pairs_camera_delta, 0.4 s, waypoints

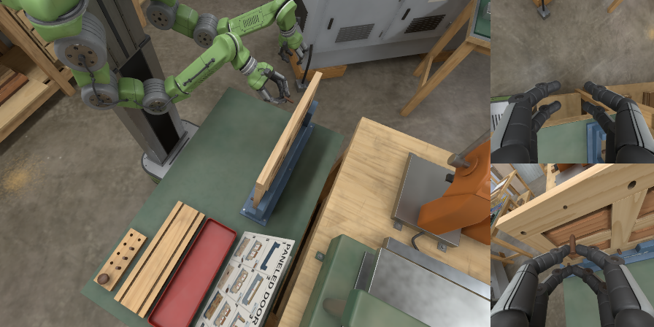R 133 -237 899, 75 50 44, -55 84 -1, 4, tips 18 -9 146, 18 12 146, -18 6 145, -18 -5 145. L 216 -463 1106, 33 30 89, 83 36 -43, 35, tips 19 25 146, 18 -26 147, -18 -26 147, -18 25 147. Base. Camera 972, 1 -42 -91

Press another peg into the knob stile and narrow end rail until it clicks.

R: position x=+49 y=-59 z=+10 rotation rx=-11.9 ry=+0.1 rz=-4.6 grip=-4 thumb thumb_x=+0 thumb_y=+11 thumb_z=-5 index index_x=+0 index_y=-17 index_z=-8 middle middle_x=+0 middle_y=-14 middle_z=-7 ring ring_x=+0 ring_y=+14 ring_z=-7 | L: position x=+0 y=+0 z=+0 grip=-1 thumb thumb_x=+0 thumb_y=+0 thumb_z=+0 index index_x=+0 index_y=+0 index_z=+0 middle middle_x=+0 middle_y=+0 middle_z=+0 ring ring_x=+0 ring_y=-1 ring_z=+0 | base forward=+0 left=+0 turn_left=+0.0
